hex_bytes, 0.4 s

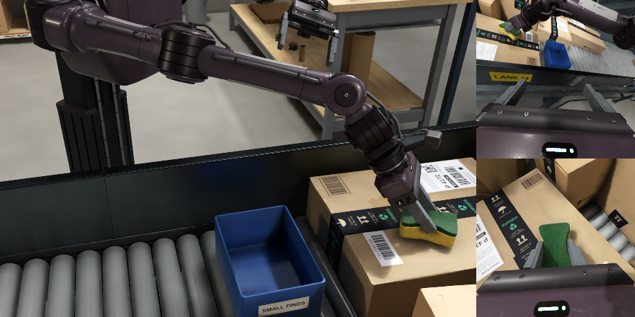R 352 589 721, 60 77 -22, -35 0 -94, 44. L 157 418 1105, -18 51 -84, -94 -33 0, 110. Camera 1537, 0 54 84, 100 0 0

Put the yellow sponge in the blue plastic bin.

6DF64776D7FF8008019EE80780A80B7FF800801000
